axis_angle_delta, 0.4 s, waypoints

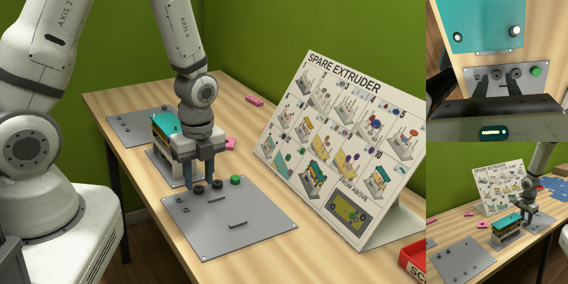R 294 -246 35, 0 -1 -100, 59 -81 1, 39. Base. Camera -485 -404 568, 87 14 -48, 16 -99 0

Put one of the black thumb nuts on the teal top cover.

position: 0.0 0.0 -2.0
base: 0.0 0.0 0.0
